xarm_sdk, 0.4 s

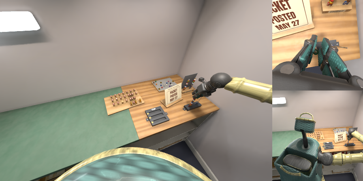R 692 -385 157, 40 3 -91, 8 -100 0, 15. Base. Camera 132 10 669, 73 10 -68, 14 -99 0
arm.set_servo_cartesian([692.4, -385.4, 156.5, -179.9, -24.0, 4.3])
arm.set_gripper_position(113)
base.move(0.0, 0.0, 0.0)

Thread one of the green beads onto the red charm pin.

arm.set_servo_cartesian([692.5, -385.1, 157.0, -179.9, -24.0, 4.3])
arm.set_gripper_position(213)
